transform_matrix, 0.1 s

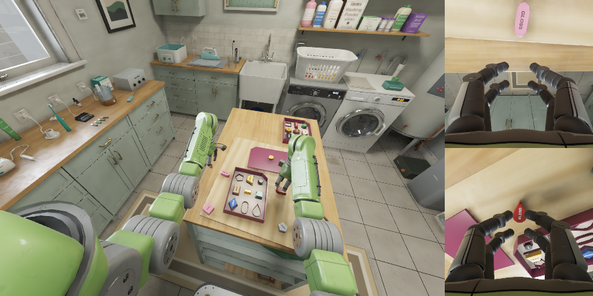R 590 -146 78, 0 0 -100, -91 42 0, 18, tips 18 -17 146, 18 17 146, -18 17 146, -18 -17 146. L 624 234 87, 0 0 -100, -100 5 0, 34, tips 18 25 147, 18 -25 147, -18 -25 147, -18 25 147. Base. Head 15 45. Camera 86 23 747, 69 18 -70, 26 -97 1
right matrix: -0.421 -0.907 0.005 0.590 -0.907 0.421 0.003 -0.146 -0.004 -0.003 -1.000 0.078; gripper: 0.018; thumb: 0.018 -0.017 0.146; index: 0.018 0.017 0.146; middle: -0.018 0.017 0.146; ring: -0.018 -0.017 0.146
left matrix: -0.051 -0.999 0.002 0.624 -0.999 0.051 -0.001 0.234 0.001 -0.003 -1.000 0.087; gripper: 0.034; thumb: 0.018 0.025 0.147; index: 0.018 -0.025 0.147; middle: -0.018 -0.025 0.147; ring: -0.018 0.025 0.147
base: 0.000 0.000 0.000
head: 0.261 0.786

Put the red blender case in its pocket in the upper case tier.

right matrix: -0.422 -0.907 0.002 0.589 -0.907 0.422 0.001 -0.146 -0.002 -0.001 -1.000 0.074; gripper: 0.021; thumb: 0.018 -0.020 0.146; index: 0.018 0.021 0.146; middle: -0.018 0.020 0.147; ring: -0.018 -0.020 0.146
left matrix: -0.051 -0.999 0.002 0.624 -0.999 0.051 -0.002 0.234 0.001 -0.002 -1.000 0.087; index: 0.018 -0.025 0.146
